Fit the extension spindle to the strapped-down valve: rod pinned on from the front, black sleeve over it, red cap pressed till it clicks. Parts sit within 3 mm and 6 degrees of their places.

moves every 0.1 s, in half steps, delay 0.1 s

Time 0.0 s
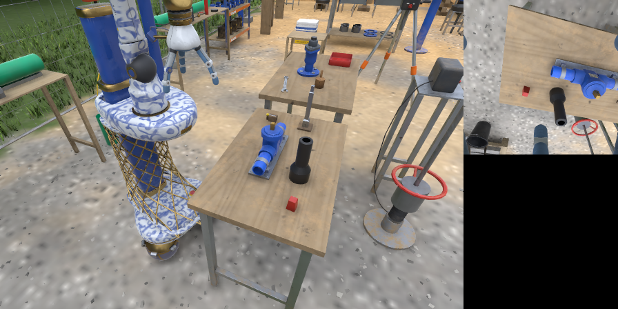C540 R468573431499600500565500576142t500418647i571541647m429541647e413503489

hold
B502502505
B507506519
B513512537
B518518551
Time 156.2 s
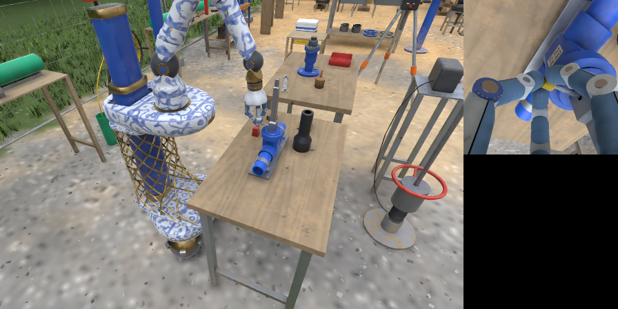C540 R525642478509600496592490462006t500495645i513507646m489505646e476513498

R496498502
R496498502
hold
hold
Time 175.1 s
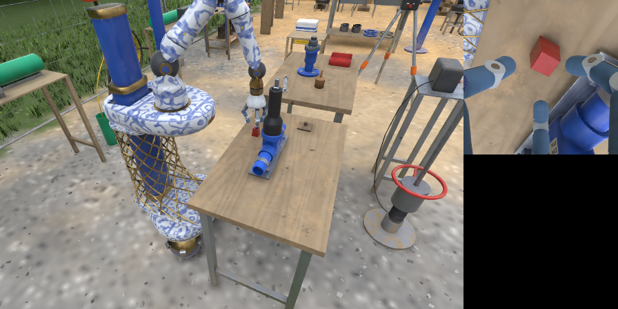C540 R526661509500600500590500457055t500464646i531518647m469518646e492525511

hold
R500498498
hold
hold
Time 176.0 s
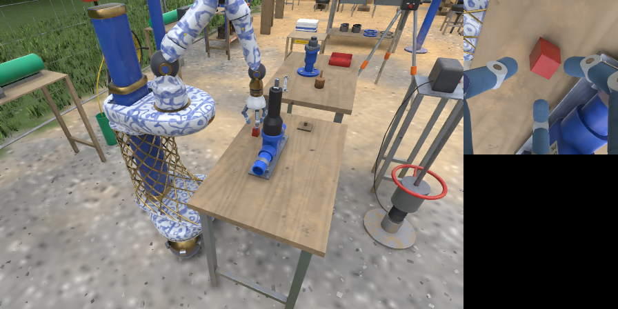C540 R527664510500600500590500457049t500468646i528516647m472516646e495528511

R500532502t500504500i496498500m503498500
R500528502t500504500i496498500m503498500
R500520500t500504500i496497500m503498500
R500512498t500504500i496497500m503498500
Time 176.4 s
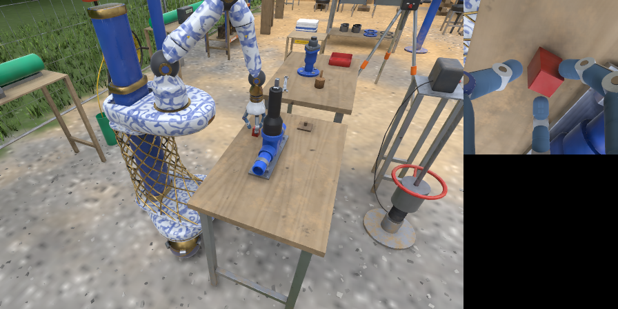C540 R527671510500600500590500457040t500472646i524514647m475514646e499533511

R500506498t500504500i501500500m503498500
Rt500504501i501501500m503498501
Rt500504501i501501500m503498501
Rt500504500m504498500
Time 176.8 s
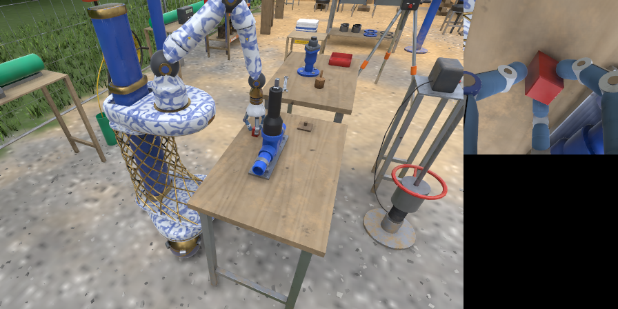C540 R527672510500600500590500457034t500477646i523513647m478513646e500533511

Rt500506500m505497500
Rt500505500m505497500
Rt500505500m501500500
Rt500507496i489494496m511494494
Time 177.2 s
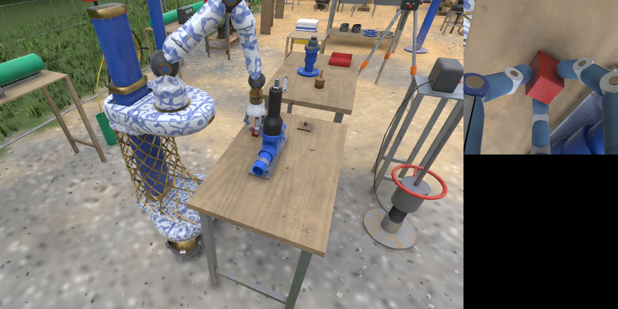C540 R527672510500600500590500457028t500483647i524513647m482510648e500533511

Rt500512493i481490491m518490489
Rt500517490i474486486m525486484
Rm524488485
hold
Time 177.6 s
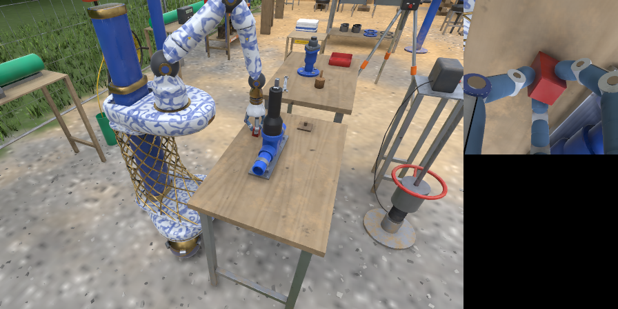C540 R527672510500600500590500457022t500486645i521511646m483508646e500533511

hold
R500498502t500515492m524489486
hold
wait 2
R500474500
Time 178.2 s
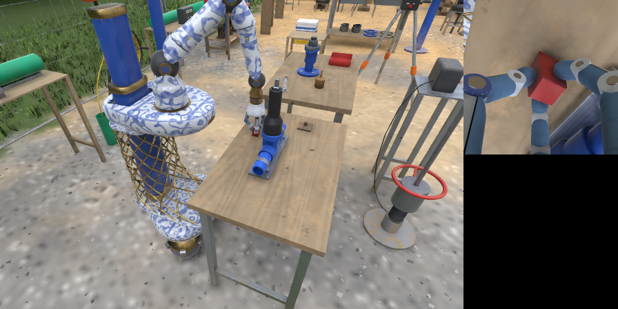C540 R527672510500600500590500457022t500486645i522511646m483508646e500533511

R500446498
R498420496
R502404496t500516491i474488486m525489485
R502398492t500519489i471486483m528487482
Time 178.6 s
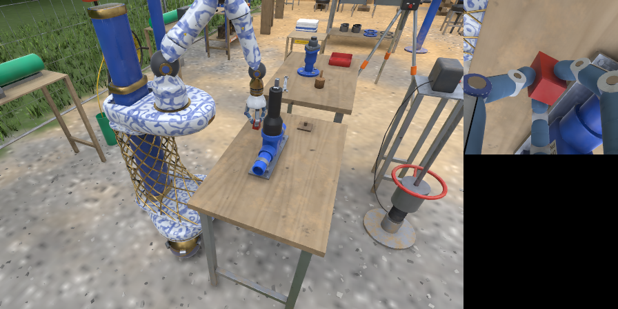C540 R527656509501600500590499457022t500486645i522511646m483509646e488522511

R505398490t500521487i468485479m531486478
R507400486t500522487i467484478m532485477
R507400484500498502500t500521487
R507400482
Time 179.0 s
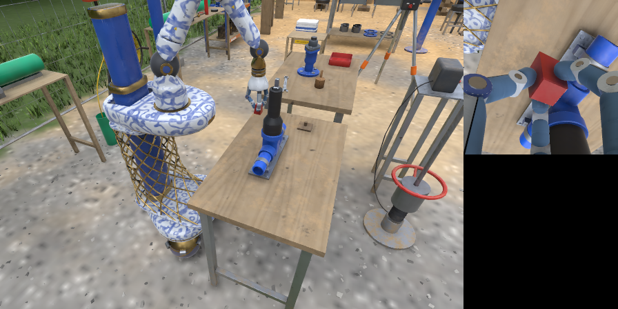C540 R528637507500600500590500457021t500487645i521511646m484509646e477514509

R507402478
R509400477
R512402475
R512404471
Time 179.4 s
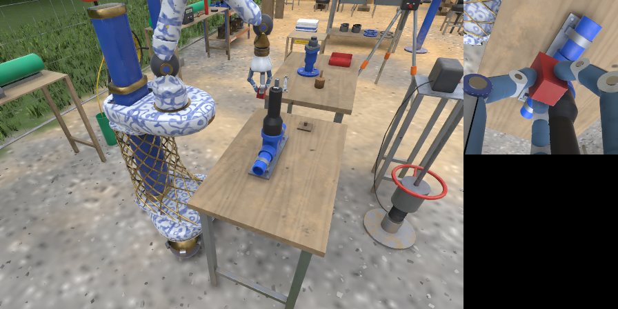C540 R530612502500600500590500457021t500487644i521511646m484509646e461507504

R512406467500498500500
R514408463t500520488i466485478m533485477
R517410457
R519418449
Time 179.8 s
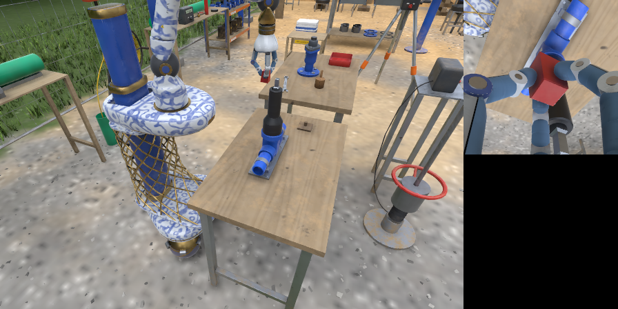C540 R532594495500600500591500458021t500487644i521511646m484509646e457505501

R520426439
R524442427
R527460421500498500500
R522478429
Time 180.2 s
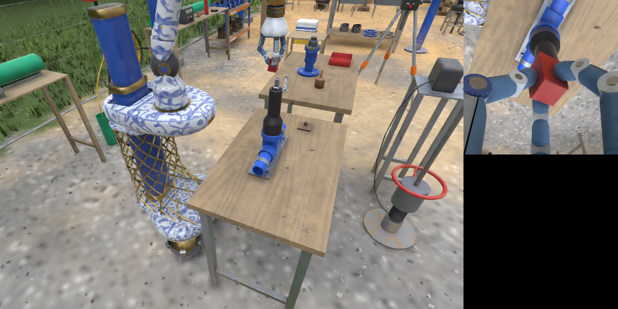C540 R538579478500600501591501459021t500487644i521511646m484509646e461506498

R515490447
R508498472
hold
R500498500498500500500t500519488i465485477m533485476
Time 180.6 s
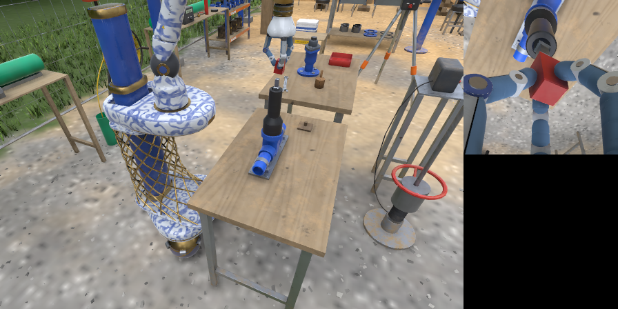C540 R540578471500600501591501459021t500487644i521512646m484509646e464507497

hold
R500500500
R498508502498500496500
R494514504496500494500
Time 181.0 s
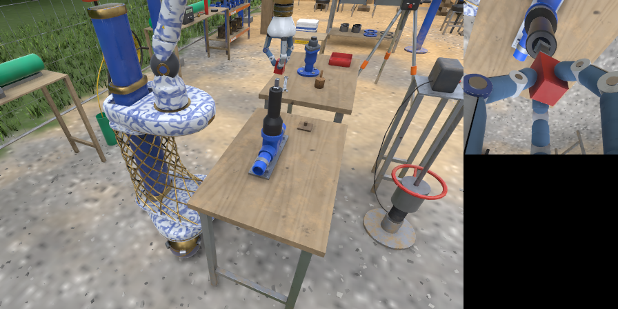C540 R540578471500600500591500459021t500488644i521512646m484509646e464507497

R492514504496500494500
R494514502498500494500t500518489m534485475
R498518502
R498522502500500498500
